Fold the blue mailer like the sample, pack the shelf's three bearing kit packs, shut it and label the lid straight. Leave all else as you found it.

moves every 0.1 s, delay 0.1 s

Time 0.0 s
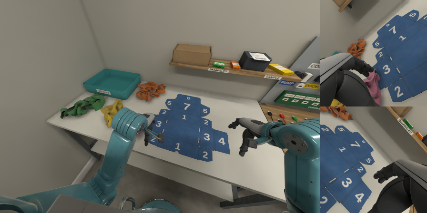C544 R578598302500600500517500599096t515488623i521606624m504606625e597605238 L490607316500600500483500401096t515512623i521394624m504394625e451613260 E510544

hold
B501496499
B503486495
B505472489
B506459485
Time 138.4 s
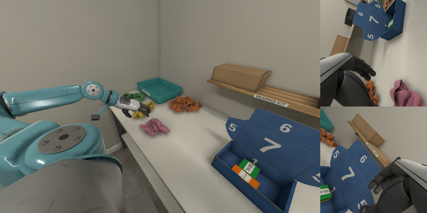C534 R609565266512594532534465588036t515522624i521572625m505572626e606572172 L475584353518589541402518505075t515498625i521408626m504408625e391539288 E554534

L500500500
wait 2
E494501
E473505
E442511
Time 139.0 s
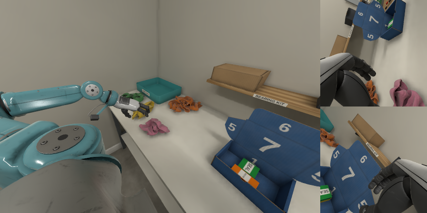C534 R609565268512594532532465588036t515522624i521572625m505572626e607572174 L473584352517589542402518504075t515498625i521408626m504408625e390539287 E553534

E408517
E382522
E369524
E370524
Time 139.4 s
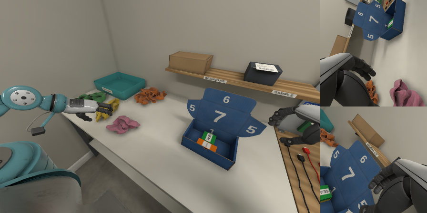C538 R584563307498594535495465594036t515522624i521572625m505572626e619571220 L427582332500589545408518465075t515498625i521408626m504408625e376537239 E530538

E385521
E413516
E449510
hold
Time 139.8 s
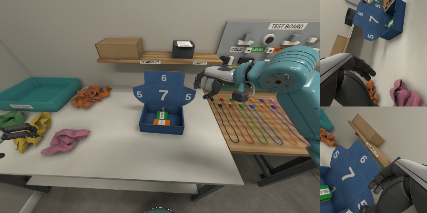C543 R539561337483594530453465581036t515522624i521572625m505572626e610569275 L387580286479589540434518427075t515498625i521408626m504408625e384535180 E503543

hold
hold
hold
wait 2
R483492518501508500500i500499500 L513500522502500496500
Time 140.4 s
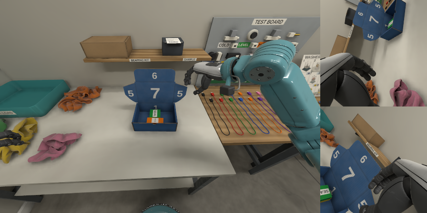C544 R533561338481594529449465579036t515522624i521572625m505572626e607568281 L384580281477589539438518423075t515498625i521408626m504408625e387535175 E500544

R466484535502515501500t500501500m500499499 L526501544504499492500
R456481544503518501500 L530502555504499491500
R458481544504519501500t500502500i500499500m500498500 L531501554505499491500
R459479542504520501500t501504499i500498500 L533500553506499490500e473501556
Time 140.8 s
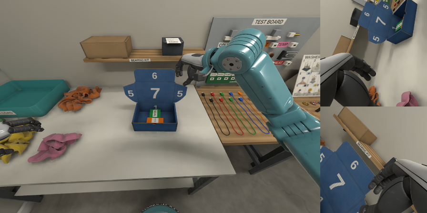C544 R522556350486593533463464586035t515522624i521572625m505571625e593564292 L393581295485590542441525424075t515498625i521408626m504408625e378530188 E500544

R459483541504519501500t500501500 L533501553506499489500e477519556
R464498535504516500500t500503500 L532501554505499490500
R473513527503512500500t500499500 L532500554505499490500
R486512515503507501500t500499500 L532499554506499491500
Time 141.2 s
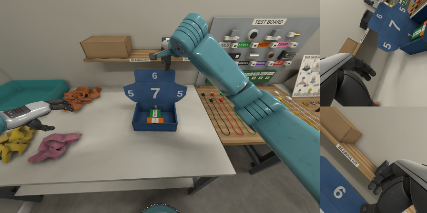C544 R506551367495592540487460591030t515525624i521570625m505570625e569555301 L407581318497588548447539425075t515498625i521408626m504408625e368535212 E500544

R495505505 L532500553506498491500
L531500554506498490500
L531500554506499490500
L531500554505499491500
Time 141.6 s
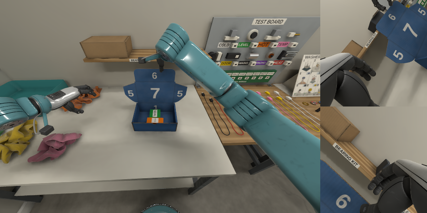C544 R502554371497590543493457590031t515524624i521570625m505570625e564556301 L421581341508584554454552427075t515498625i521408626m504408625e367543238 E500544

L531500554505498491500
L531500554506498490500
L531501554506498490500
L530501554505498490500e534525545
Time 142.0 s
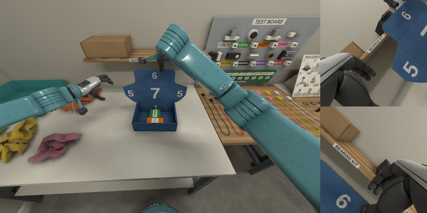C544 R502554371497590543493457590031t515524624i521570625m505570625e564556301 L435581364519578560463562431075t515498625i521408626m504408625e375552260 E500544

L528501551505498491500
L518500532504499495500
L506501512
hold
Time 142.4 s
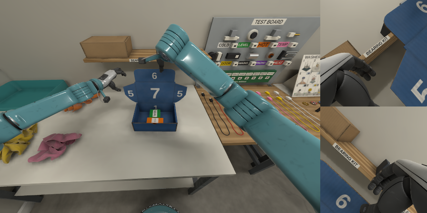C544 R502554371497590543493457590031t515524624i521570625m505570625e564556301 L447582383527571565472570434075t515498625i521408626m504408625e388562276 E500544

hold
hold
hold
R500499500
R501498499 L500499501
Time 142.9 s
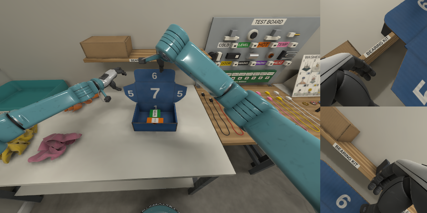C544 R502554371497590543493457590031t515524624i521570625m505570625e564556301 L447582384527571565472571435075t515498625i521408626m504408625e388562276 E500544

hold
hold
hold
R500507500t500503500i500497500m500497500
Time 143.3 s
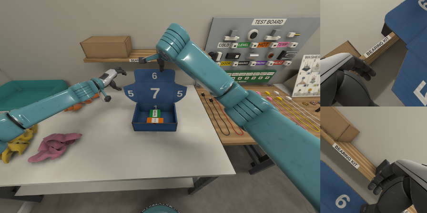C544 R503553371497590543493457590031t515524624i521570625m505570625e564556301 L447582384527571565473571435075t515498625i521408626m504408625e388562276 E500544

R500514500t500504500m500498500
R500518500t500501500i500499500m500498500
R500517500t500504500i500496500m500495500
R500511499
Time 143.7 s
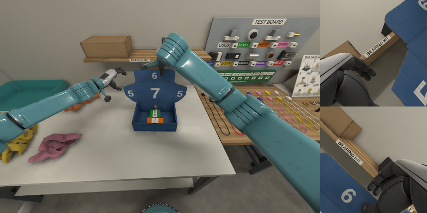C544 R503559371497590543493457590026t515527624i521567625m505568625e565559300 L447582384527571565473571435075t515498625i521408626m504408625e388562276 E500544

Ri500496500m499495500
R499500500t500503500i500496500
Rt500503499i500498499m500498499
Rt501511497i499493498m500496498
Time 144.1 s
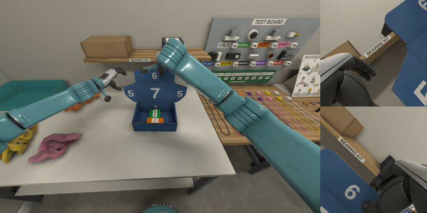C544 R503561371497590543493457590016t515531624i521562625m504562625e565561300 L447582384527571565473571435075t515498625i521408626m504408625e388562276 E500544

Rt500499500i500501500m501500500
Rt500503500i500498500m500499500
Rt500507498i500495498m500497499
Rt501512496i499491497m500495498
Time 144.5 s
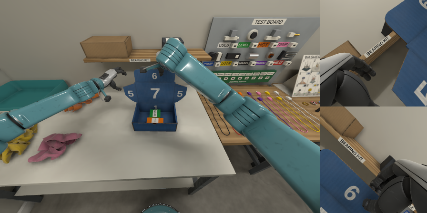C544 R503561371497590543493457590010t516535623i521559624m504560625e565561300 L447582384527571565473571435075t515498625i521408626m504408625e388562276 E500544

Rt501509497i500494498m500496499
Rt501513495i500491497m500496499
Rt502515494i499489496m500496499
Rt502516493i499488495m500495498
Ri499487495m500495498
hold
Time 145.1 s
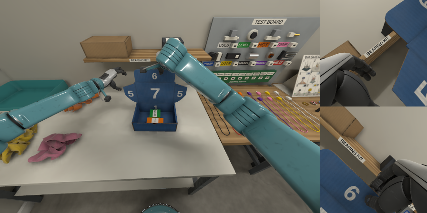C544 R503561371497590543493457590000t516542621i521555623m504555623e565561300 L447582384527571565473571435075t515498625i521408626m504408625e388562276 E500544

R500500499501500500500i499487495m501495498
R500501495504500500500t502516493m501494498
R500502490508500500500i500486494
R501504487511500501500
R501506485513500501500
